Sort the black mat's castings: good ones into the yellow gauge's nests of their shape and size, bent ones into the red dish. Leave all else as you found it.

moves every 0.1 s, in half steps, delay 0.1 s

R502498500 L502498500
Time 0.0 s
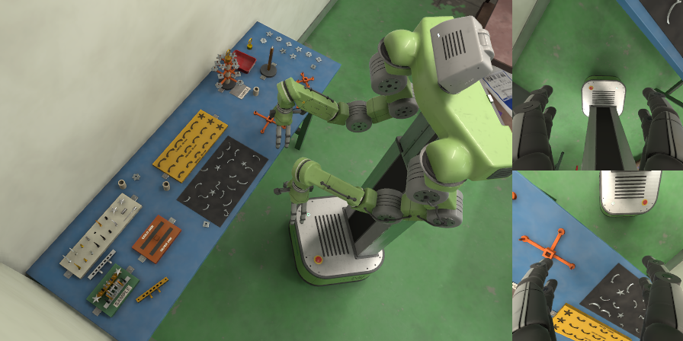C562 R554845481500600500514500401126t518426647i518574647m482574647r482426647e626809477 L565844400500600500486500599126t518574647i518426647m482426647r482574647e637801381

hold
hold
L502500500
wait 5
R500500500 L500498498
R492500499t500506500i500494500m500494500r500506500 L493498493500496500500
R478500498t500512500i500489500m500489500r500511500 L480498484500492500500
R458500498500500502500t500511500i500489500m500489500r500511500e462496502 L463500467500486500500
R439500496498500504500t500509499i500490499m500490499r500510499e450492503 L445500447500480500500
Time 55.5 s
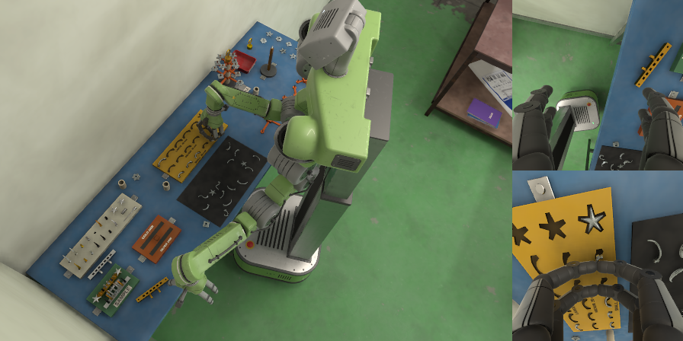C562 R483871487488598485576500435000t519493631i518506631m482506630r482494630e566822489 L478844322500600500408500538126t518574647i518426647m482426647r482574647e531800374

R503512501
R503510501
R503506501i500495497m500496497r500504498
Rt500501499i500498499m500498499r500501499
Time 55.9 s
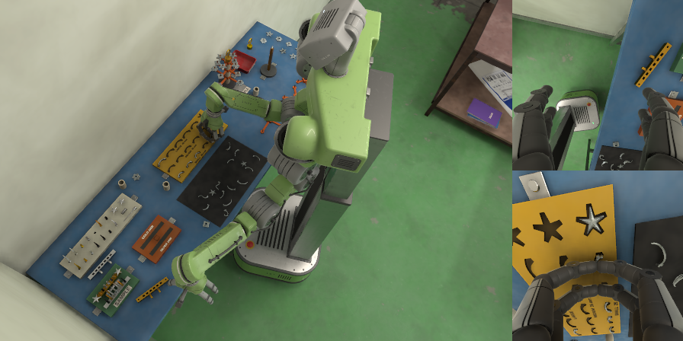C562 R483873487488598485577500436000t519493631i518506631m482506630r482494630e566823489 L478844322500600500408500538126t518574647i518426647m482426647r482574647e531800374

Rt500499500i500501500m500501500r500499500
Rt500498500i500502500m500501500r500499500
Rt500497500i500503500m500502500r500499500
Rt500493500i500508500m500507500r500494500
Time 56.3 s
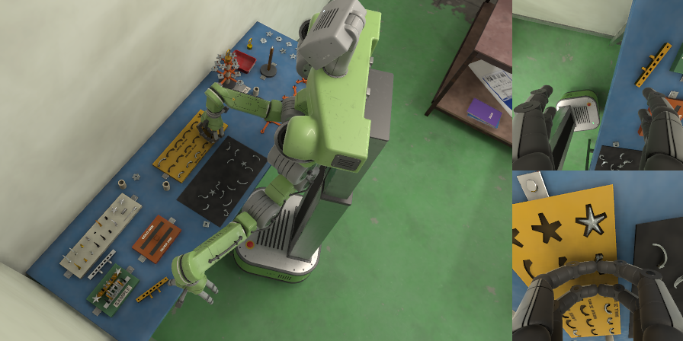C562 R483873487488598485577500436000t519491631i518507631m482507631r482492630e566823489 L478844322500600500408500538126t518574647i518426647m482426647r482574647e531800374

Rm500508500r500493500
Rm500506500
hold
hold
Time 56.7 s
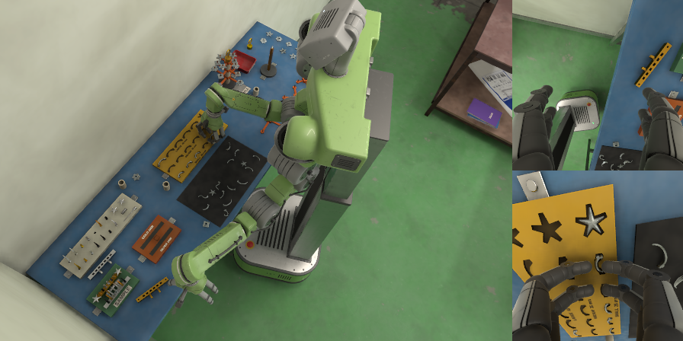C562 R483873487488598485577500436012t519485631i518514631m482514631r482486630e566823489 L478844322500600500408500538126t518574647i518426647m482426647r482574647e531800374

hold
hold
R501494502
R503488501
R513480494500498500500
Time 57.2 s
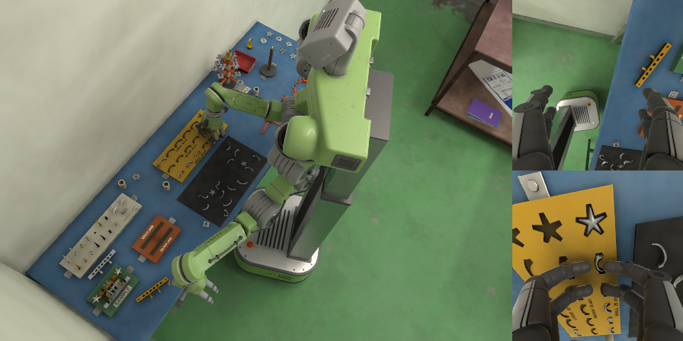C562 R483872487488598485577500436014t519485631i518514631m482515631r482485631e566823489 L478844322500600500408500538126t518574647i518426647m482426647r482574647e531800374

R527476483500494500500
R548476466500488500500 L503498501
R570480451500484500500
R585492441500480500500
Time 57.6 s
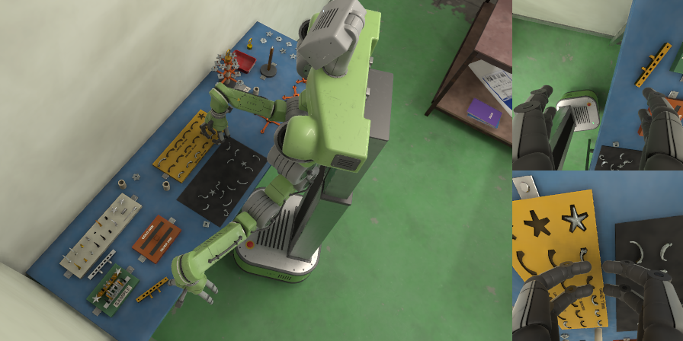C562 R491868481489598485581500442014t519485631i518514631m482515631r482485631e574822488 L477844322500600500408500538126t518574647i518426647m482426647r482574647e531800374

R586500439500480500500
R577506447500482500500
R560508458499486498500
R541508474497490499500
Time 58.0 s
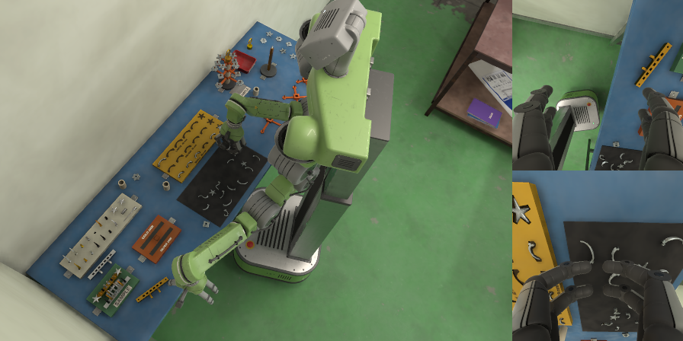C562 R507868469490598484588501452014t519485631i518514631m482515631r482485631e588820491 L478844322500600500408500538126t518574647i518426647m482426647r482574647e531800374

R523504484
hold
R504500498
hold
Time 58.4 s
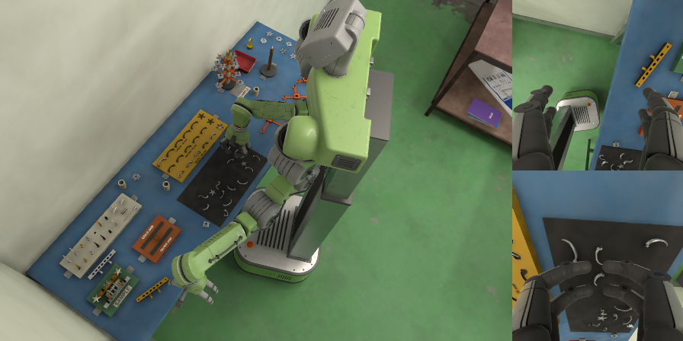C562 R510869467491598483589500454014t519485631i518514631m482515631r482485631e590820492 L478844322500600500408500538126t518574647i518426647m482426647r482574647e531800374

hold
R501510502
R501518502
R500524500
R500522500
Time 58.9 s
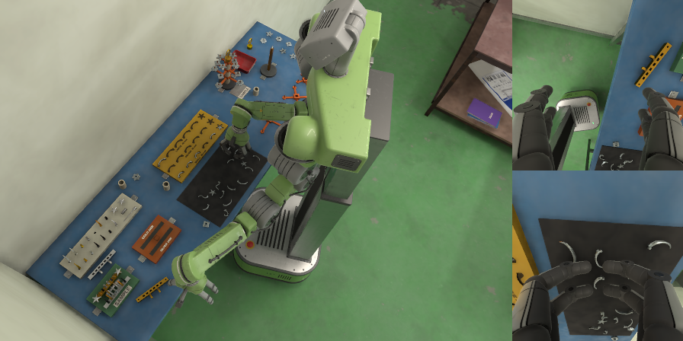C562 R509872467491598483589500454014t519485631i518514631m482515631r482485631e590820492 L478844322500600500408500538126t518574647i518426647m482426647r482574647e531800374

R503518501
R503512501t500504500i500497500m500497500r500503500
R501506502t500506500i500495500m500495500r500505500
Rt500506500i500495500m500495500r500505500
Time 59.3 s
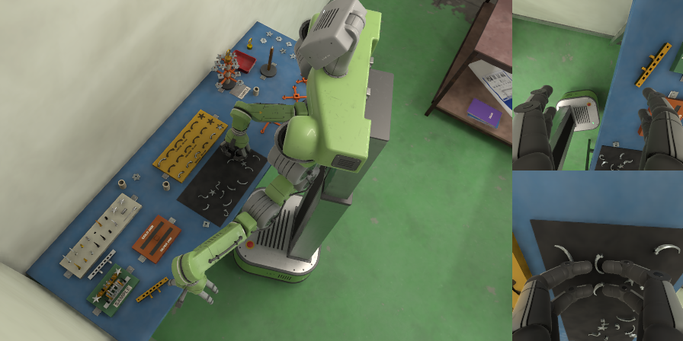C562 R510875467491598483589500454008t519488631i518512631m482512631r482488631e591821492 L478844322500600500408500538126t518574647i518426647m482426647r482574647e531800374

Rt500504500i500494500m500495500r500505500
Rt500503500i500494500m500495500r500505500
Rt500503500m500495500r500505500
Rt500499499i500499499m500499499r500501499
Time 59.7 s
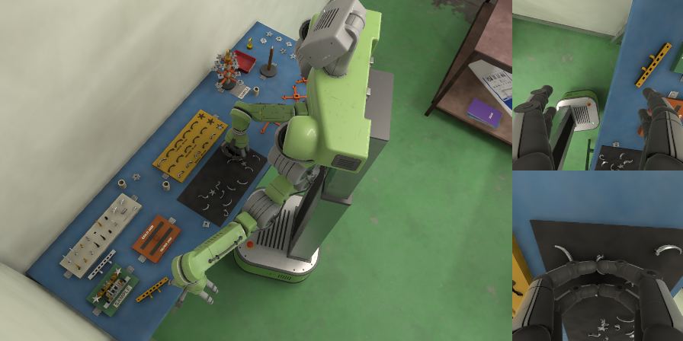C562 R509875467491598483589500454000t519493631i518506631m482507631r482493631e591821492 L478844322500600500408500538126t518574647i518426647m482426647r482574647e531800374

Rt500502498i500495497m500495497r500504497
Ri500495496m500495496
R502492499t500504498i500494497m500494497r500505497
R500484500i500494496r500506497
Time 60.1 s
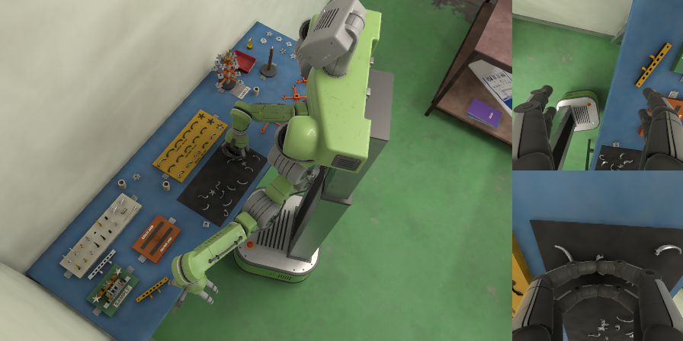C562 R510875467491598483589500454000t519492630i518506631m482506630r482494630e590821492 L478844322500600500408500538126t518574647i518426647m482426647r482574647e531800374

R489474505500502500500i500494497r500505498
R472468511500504500500
R445466520500508500500
R420472527500512500500
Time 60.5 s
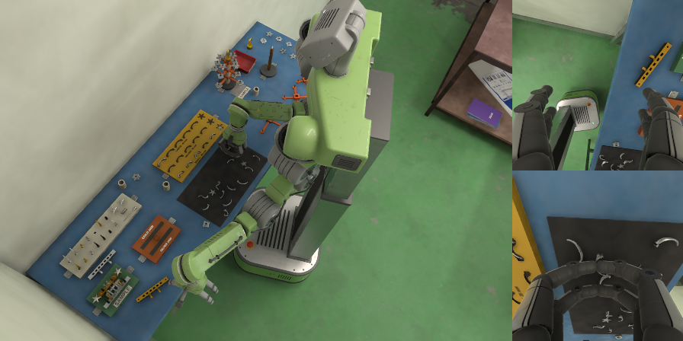C562 R504869469490598483588500452000t519492630i518506631m482506630r482494630e585821490 L478844322500600500408500538126t518574647i518426647m482426647r482574647e531800374

R397484534500514500500
R383496539502516499500
R384502540500518500500i500493496r500506497
R394508538501516502500t500505497i500492495m500493496r500507496
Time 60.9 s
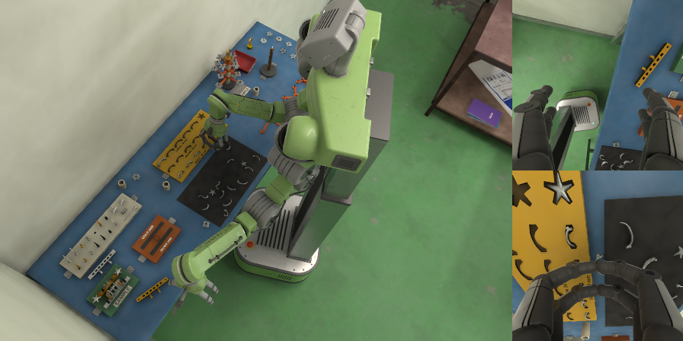C562 R481867476490598484582499442000t519492631i518506631m482506630r482494630e563822488 L477844322500600500408500538126t518574647i518426647m482426647r482574647e531800374

R413510531501514502500t500506496i500491494m500492495r500508495
R433510523501510502500i500490494m500491495r500509495
R459508515501508502500t500507496i500489493m500490494r500510494
R478506510t500508495i500488492m500489493r500511493
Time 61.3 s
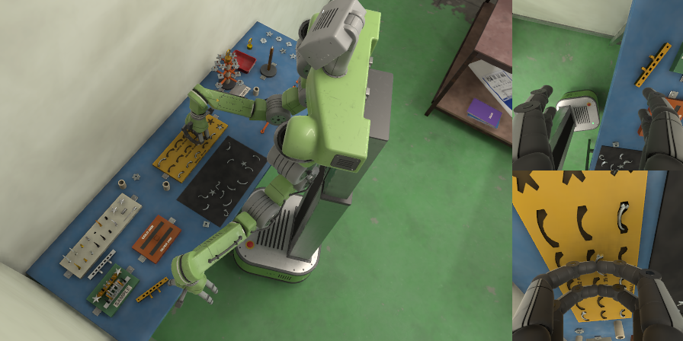C562 R466869481488598485577499436000t519492631i518506631m482506630r482494630e549821489 L477844322500600500408500538126t518574647i518426647m482426647r482574647e531800375

R493504503t500507495i500489493m500491494r500510494
Rt500504497i500493496m500494497r500506497
Rt500503498i500494497m500495498r500505498
Ri500494496
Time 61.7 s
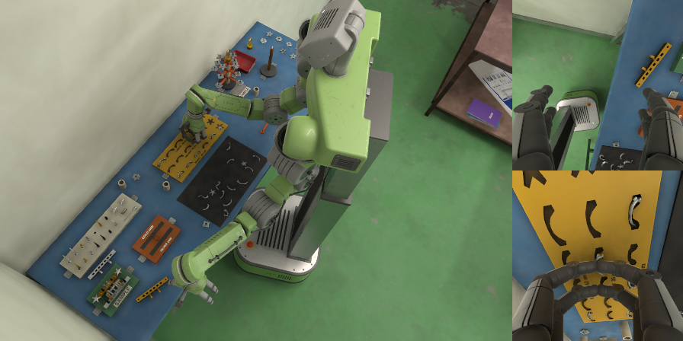C562 R465870482488598485577500436000t519492631i518506631m482506630r482494630e548821489 L478844322500600500408500538126t518574647i518426647m482426647r482574647e531800374

R501500502m500495497
R502504504r500505497
R504508503500498500500
R504512503
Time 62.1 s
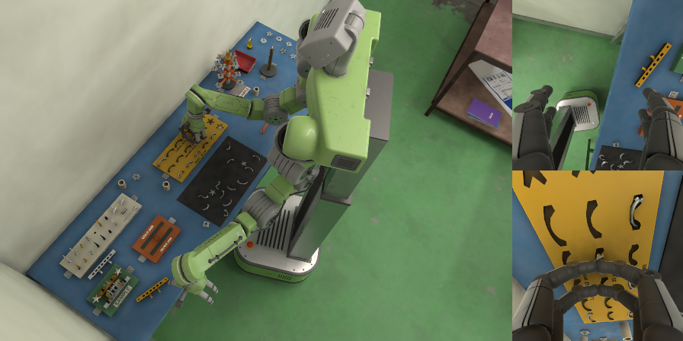C562 R465871482488598485577500436000t519492631i518506631m482506630r482494630e548821489 L477844322500600500408500538126t518574647i518426647m482426647r482574647e531800374

R503512501
R503510501
R502506499i500496497m500496498r500504498
Rt500501499i500498499m500499499r500501499
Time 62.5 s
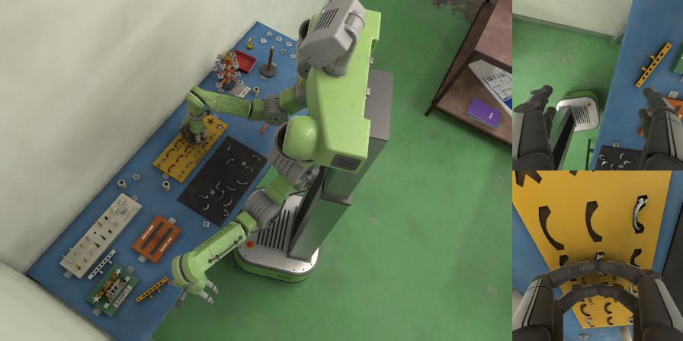C562 R465873482488598485577500436000t519492631i518506631m482506630r482494630e549821489 L478844322500600500408500538126t518574647i518426647m482426647r482574647e531800374

R501500502t500499500i500501500m500501500r500499500
Rt500498500m500501500r500499500
Rt500497500i500503500m500502500r500498500
Rt500493500i500508500m500507500r500493500
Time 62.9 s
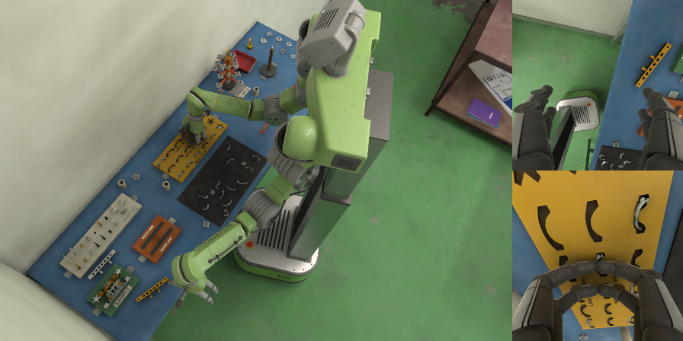C562 R465873482488598485577500436000t519490631i518507631m482508631r482492631e549821489 L478844322500600500408500538126t518574647i518426647m482426647r482574647e531800374

Ri500508500m500507500r500493500
hold
Rt500499500
hold
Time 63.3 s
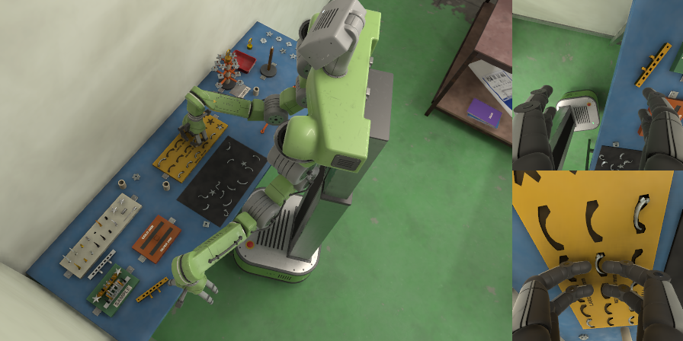C562 R465873482488598485577500436014t519485631i518515631m482514631r482485631e549821489 L478844322500600500408500538126t518574647i518426647m482426647r482574647e531800374

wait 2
R503494501
R504488500
R513480494500502500500
R526474485500504500500
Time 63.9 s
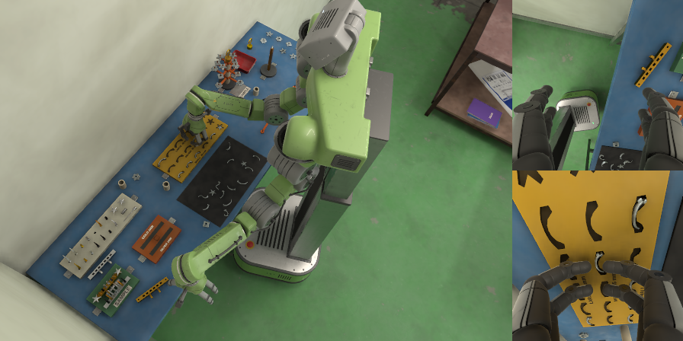C562 R465871482488598485577500436014t519485631i518515631m482514631r482485631e549821489 L477844322500600500408500538126t518574647i518426647m482426647r482574647e531800374

R548474470500510500500
R568478456500514500500
R588488444500518500500
R598496437498520501500
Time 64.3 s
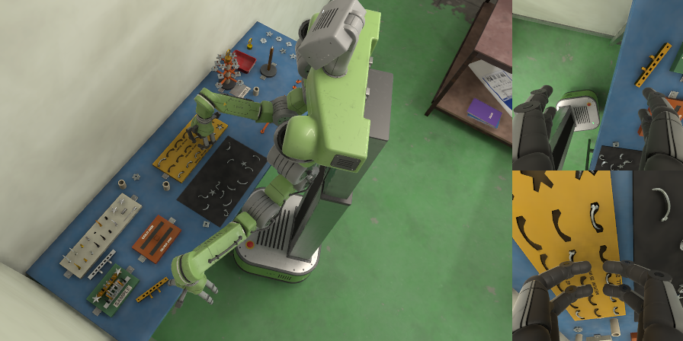C562 R475867475486598487572501430014t519485631i518515631m482514631r482485631e557822488 L477844322500600500408500538126t518574647i518426647m482426647r482574647e531800374

R599504439497522499500
R592508442499520498500
R575508453499516498500
R559510465499512498500
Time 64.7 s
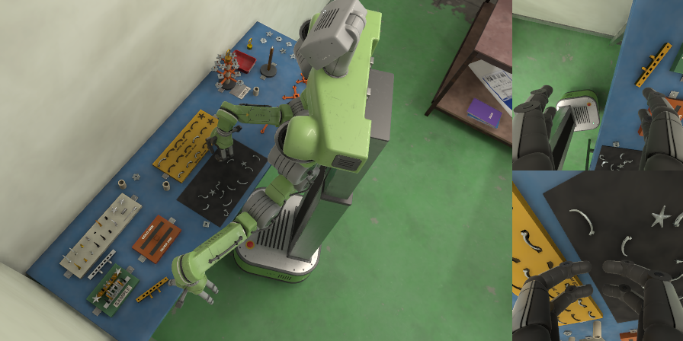C562 R496868461484598489560501420014t519485631i518515631m482514631r482485631e578823491 L478844322500600500408500538126t518574647i518426647m482426647r482574647e531800374

R538506477497508499500
R524504486
R511502495
R504502500500500500500
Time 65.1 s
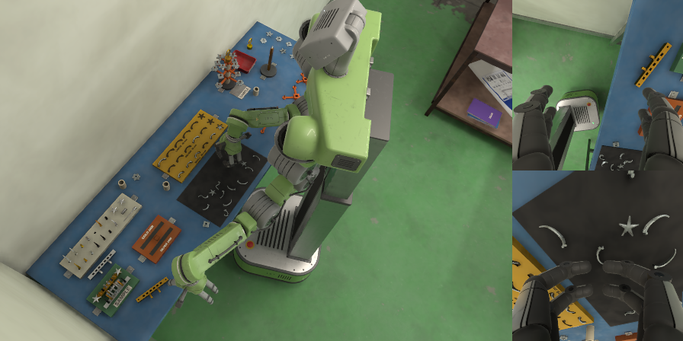C562 R502869458484598489557500418014t519485631i518515631m482514631r482485631e582823493 L478844322500600500408500538126t518574647i518426647m482426647r482574647e531800374

hold
hold
R502508499
R502518499
R500524500
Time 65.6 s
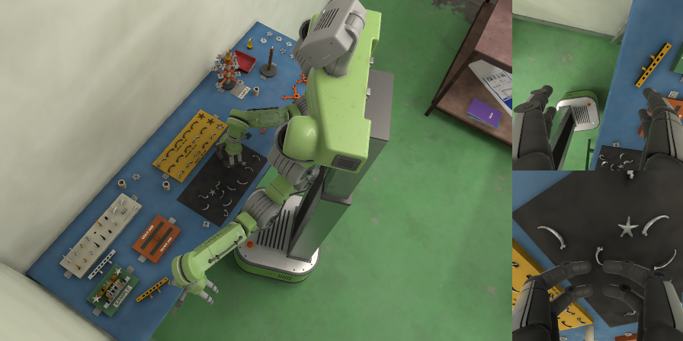C562 R502870458484598489557500418014t519485631i518515631m482514631r482485631e582823493 L478844322500600500408500538126t518574647i518426647m482426647r482574647e531800374

R501522502
R501516502
R503512501500502500500
hold
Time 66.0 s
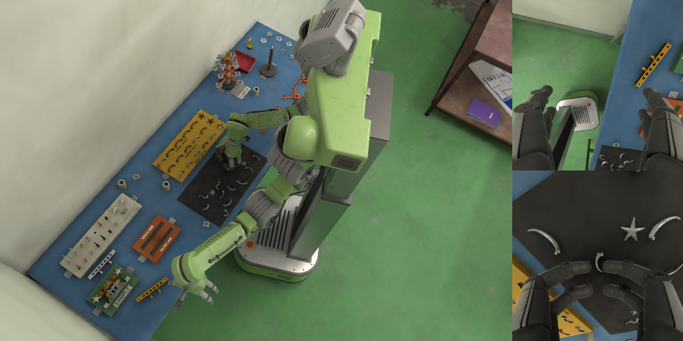C562 R501874458484598489557500418014t519485631i518515631m482514631r482485631e582824493 L478844322500600500408500538126t518574647i518426647m482426647r482574647e531800374

hold
hold
Rt500506500i500495500m500495500r500505500
R501500502
Rt500505500i500495500m500495500r500505500
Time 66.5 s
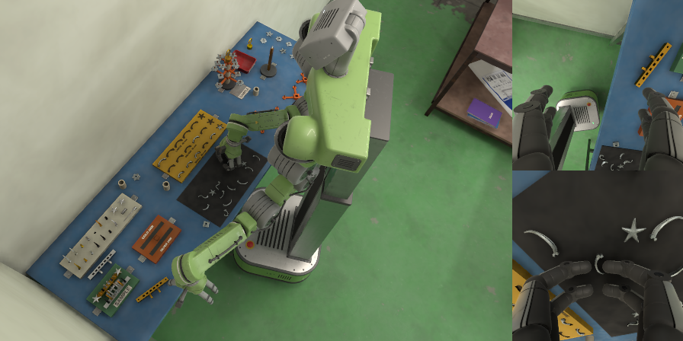C562 R502875458484598490556500417009t519488631i518513631m482512631r482487631e582824493 L478844322500600500408500538126t518574647i518426647m482426647r482574647e531800374

Rt500504500i500495500m500495500r500505500
Ri500495500m500495500r500505500
Rt500503500i500495500m500495500r500505500
Rt500500499i500498499m500498499r500501499
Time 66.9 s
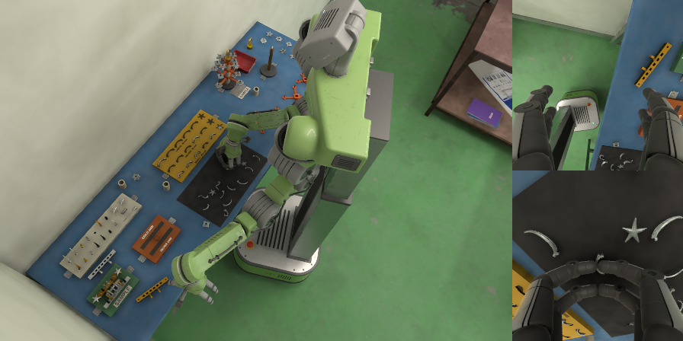C562 R501875458484598489556500417000t519493631i518507631m482507631r482493631e582824493 L478844322500600500408500538126t518574647i518426647m482426647r482574647e531800374

Rt500503497i500495496m500495496r500505496
R503496501
R503490501i500494497m500494497r500506497
R496480502500498500500t499504498i500493496m500494497r500507497
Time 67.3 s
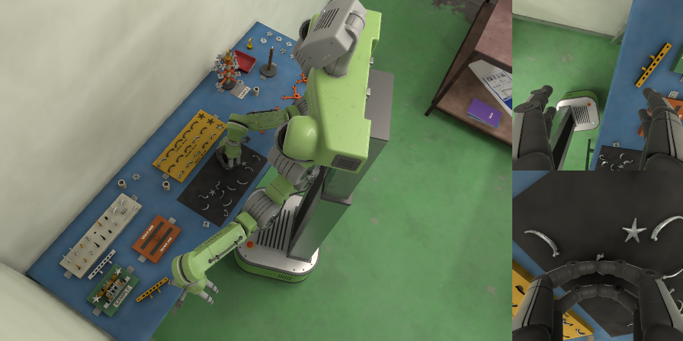C562 R502875458484598490556500417000t519493630i518506631m482506630r482494630e582824493 L478844322500600500408500538126t518574647i518426647m482426647r482574647e531800374

R485470501i500494497r500506498
R462464500500494500500
R438466501500490500500
R416476501500488500500
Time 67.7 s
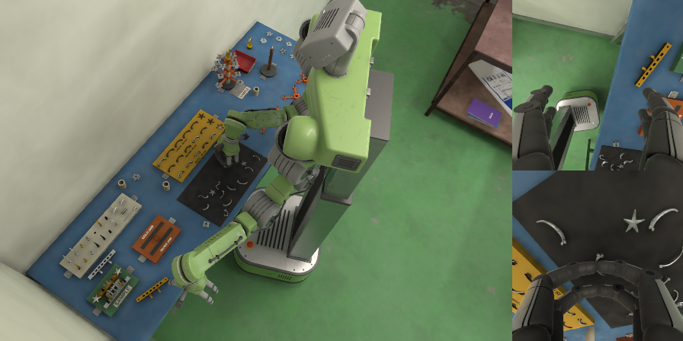C562 R496869458485598489559500419000t518493630i518506631m482506630r482494630e575823490 L478844322500600500408500538126t518574647i518426647m482426647r482574647e531800374

R399486502500486500500
R392494501500484500500i500493496r500506497
R390500502499482503500t501505497i500492495m500492496r500507496
R393504503499484503500t501506497i500491494m500491495r500509495
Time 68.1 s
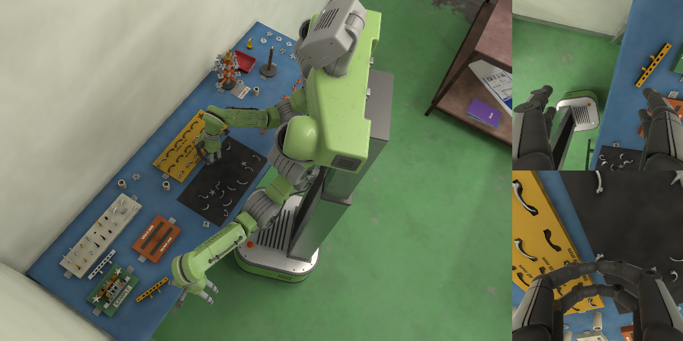C562 R476867458487598487567499426000t518493630i518506631m482506630r482494630e554822484 L477844322500600500408500538126t518574647i518426647m482426647r482574647e531800374

R399508502501486502500t500506496i500490493m500490494r500510494
R414510501501488502500t500507495i500488492m500489493r500511493
R431510500499488503500t500508495i500487492m500488492r500512492
R452510501499492503500
